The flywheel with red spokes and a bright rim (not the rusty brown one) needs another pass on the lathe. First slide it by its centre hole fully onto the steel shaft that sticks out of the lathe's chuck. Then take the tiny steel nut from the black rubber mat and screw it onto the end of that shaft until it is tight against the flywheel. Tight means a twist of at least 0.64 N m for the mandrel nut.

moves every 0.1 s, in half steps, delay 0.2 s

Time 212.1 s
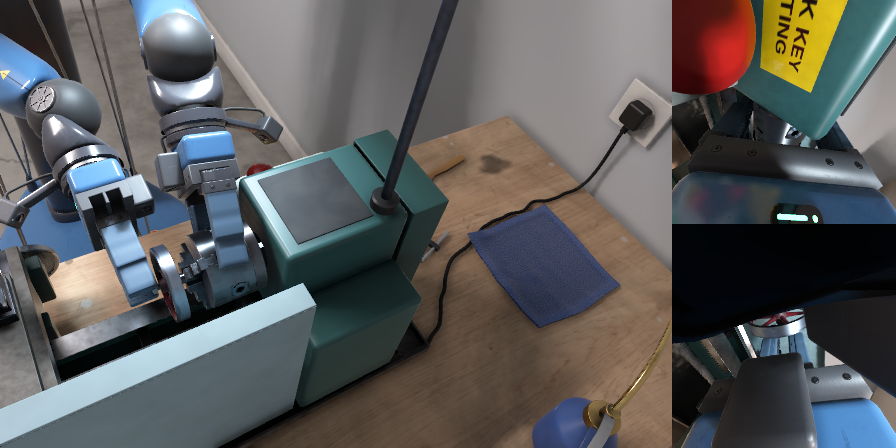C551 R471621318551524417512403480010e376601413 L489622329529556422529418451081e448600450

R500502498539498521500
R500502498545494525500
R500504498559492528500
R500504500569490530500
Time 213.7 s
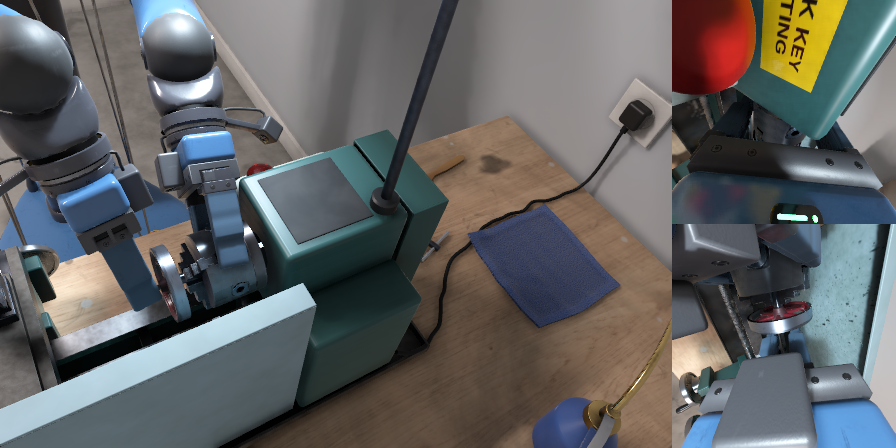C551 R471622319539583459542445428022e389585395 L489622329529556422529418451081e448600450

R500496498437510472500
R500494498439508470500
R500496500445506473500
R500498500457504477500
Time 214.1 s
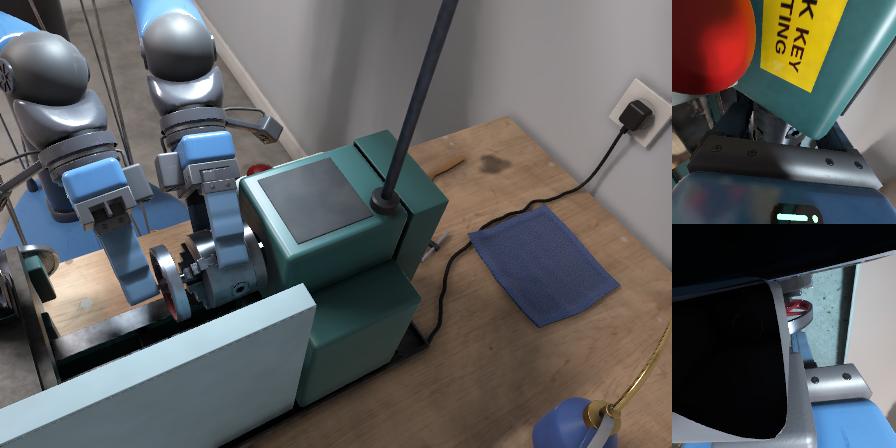C551 R471621318547549427524413458022e379598409 L489622329529556422529418451081e448600450

R502498502466502481500
R500500502480500487500
hold
R500498500498500500500
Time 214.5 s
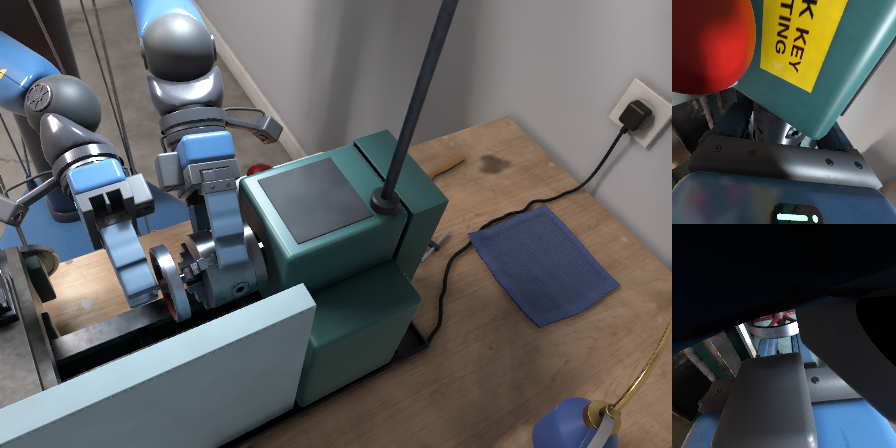C551 R471621318551522417511402481022e376601413 L489622329529556422529418451081e448600450

hold
hold
R500498500500500500478
R500498498502500500500
R498500498508500504500
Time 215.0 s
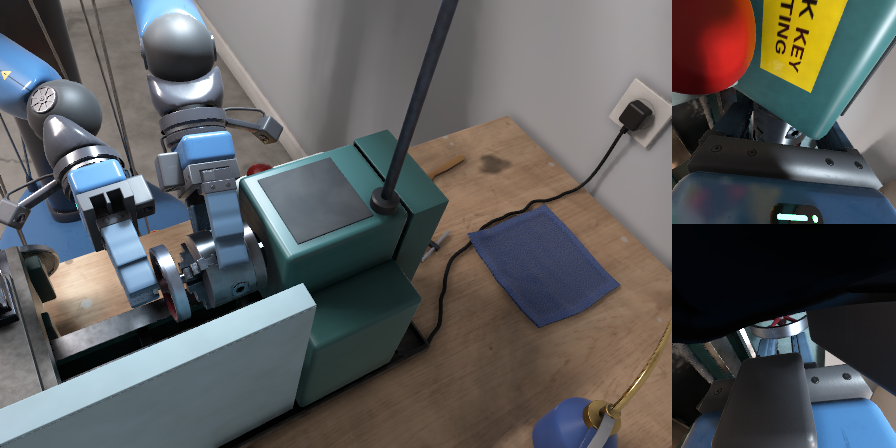C551 R471621318551521417511402482022e376601413 L489622329529556422529418451081e448600450

R498500498516500510500
R498500498528500517500
R500502500539498521500
R500502500547496523500
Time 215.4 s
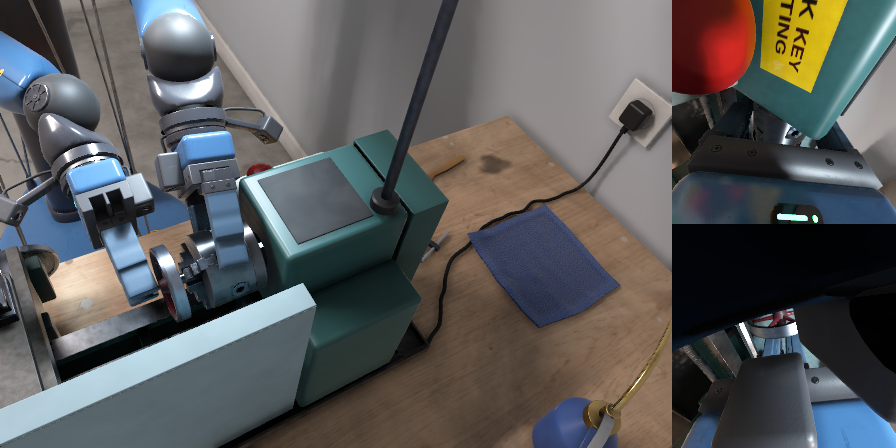C551 R471621318550531419516405473010e377600412 L489622329529556422529418451081e448600450

R500504500561492528500
R500504500569488530500
R500502502561490526500
R500500502546494519500
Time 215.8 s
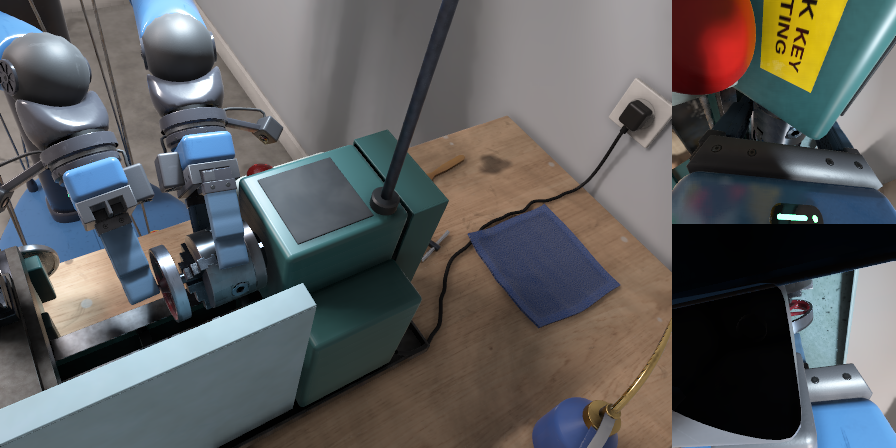C551 R471622318544569442534428440009e386590400 L489622329529556422529418451081e448600450

R500500502524498509500
R500498500
hold
R500498500
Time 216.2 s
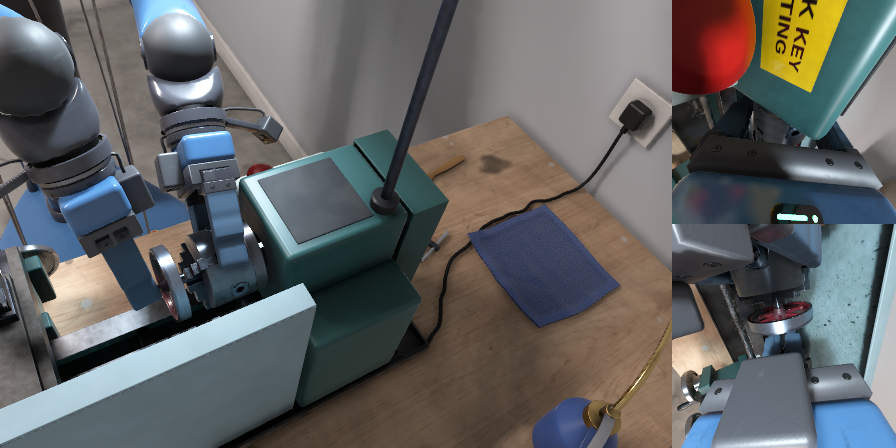C551 R471622319537587466544452424009e391582392 L489622329529556422529418451081e448600450

R500498500500500500513
hold
R500498500498500498500
R500498500490500496500
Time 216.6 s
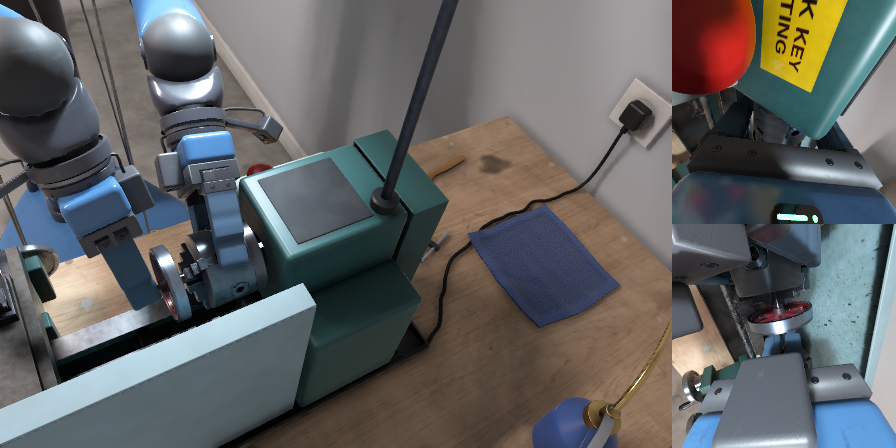C551 R471622319536587466544452424009e391581392 L489622329529556422529418451081e448600450

R500500500478502493500
R500500498458506485500
R500500498441510476500
R498498498437510472500
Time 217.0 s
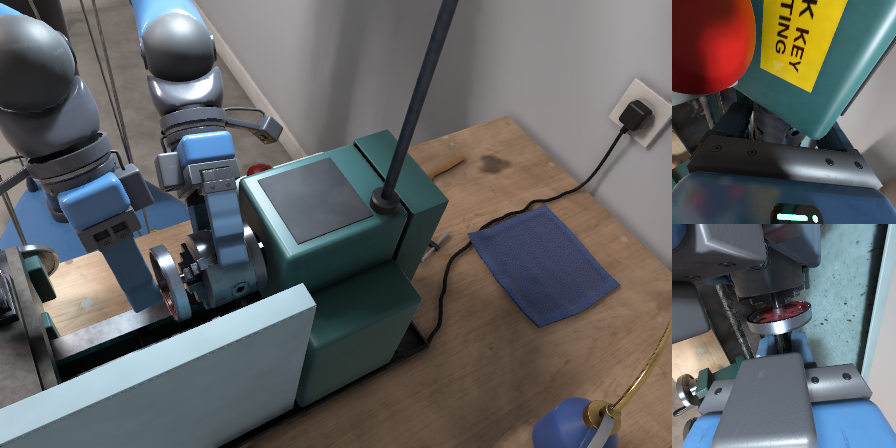C551 R471622318540580454540440431022e387589399 L489622329529556422529418451081e448600450

R498494498439508470500
R500494500447504473500
R500498502459502477500
R502500502468502481500
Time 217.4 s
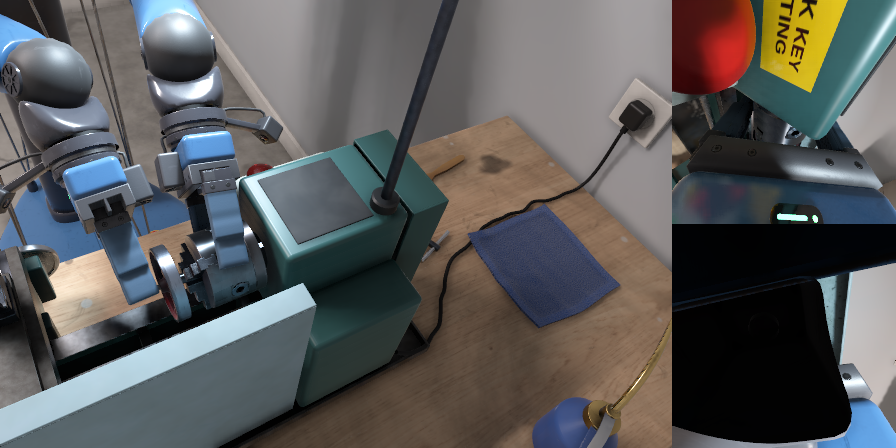C551 R470621318548542423521409463022e378599411 L489622329529556422529418451081e448600450

R502500502480500489500
hold
hold
hold
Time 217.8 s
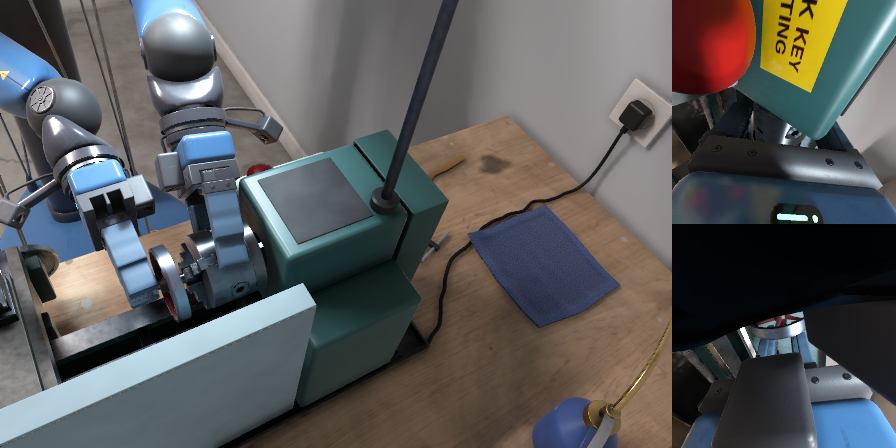C551 R471621318551521417511402482022e376601413 L489622329529556422529418451081e448600450

R498500500500500500478
R498500500502500500500
R500500500508500504500
R500500498516500510500
R500500498530500517500
